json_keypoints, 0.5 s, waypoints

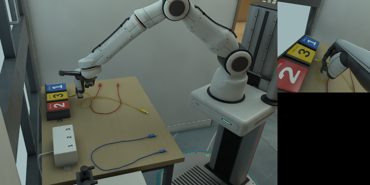R 551 -509 40, 9 -17 -98, -43 -90 11, 0, tips 21 58 154, 26 74 157, 9 65 88, -14 61 79, -31 59 72. Base. Camera 1056 572 773, -55 -66 -52, -78 62 4
{"arm": {"points": [540.7, -488.8, 157.7, 555.6, -499.8, 38.8, 547.0, -517.8, 41.0], "thumb": [21.0, 57.9, 154.1], "index": [26.4, 73.8, 157.4], "middle": [9.2, 64.5, 88.4], "ring": [-14.5, 61.4, 79.2], "little": [-31.3, 59.4, 72.3]}, "base": [0.0, 0.0, 0.000]}

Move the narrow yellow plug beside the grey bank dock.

{"arm": {"points": [485.0, -518.3, 154.5, 513.7, -527.5, 37.9, 505.2, -545.6, 38.9], "thumb": [26.3, 71.0, 147.6], "index": [29.8, 59.8, 148.9], "middle": [9.2, 64.6, 87.8], "ring": [-14.7, 61.6, 78.6], "little": [-30.8, 59.7, 71.8]}, "base": [0.0, 0.3, 0.000]}
